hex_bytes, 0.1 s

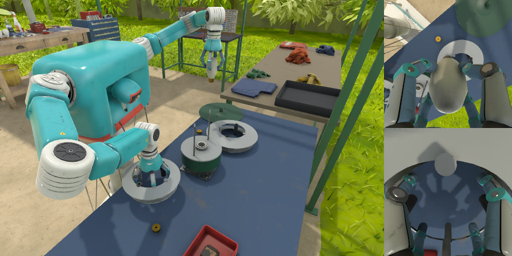R -141 607 577, 1 100 -1, 97 -1 25, 111, tips 0 -63 125, 63 0 126, 0 62 126, -62 0 126. L 98 306 1024, 0 100 0, 35 0 94, 45, tips 0 29 122, 29 0 122, 0 -29 122, -29 0 122. Base. Camera 679, 1 54 84, 100 -1 0

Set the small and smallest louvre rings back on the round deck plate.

7FA8016EB800800800000800800800800800800800800800800800800800800800800800800C3C800800800800800800800800800800800800800800800
